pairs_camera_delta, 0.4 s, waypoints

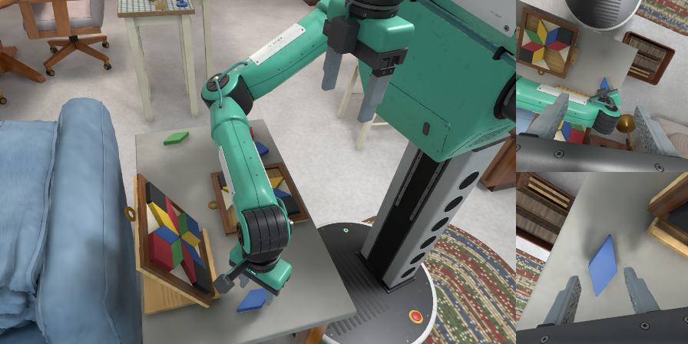R -2 245 713, -5 72 70, -82 -43 37, 53. L 130 -110 501, -6 72 70, 44 64 -63, 79. Camera 724, 5 -72 -69

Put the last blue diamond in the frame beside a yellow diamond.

R: position x=-4 y=+24 z=+20 rotation rx=-0.1 ry=-0.1 rz=+0.0 | L: position x=+0 y=+0 z=+0 rotation rx=-0.1 ry=+0.0 rz=+0.0
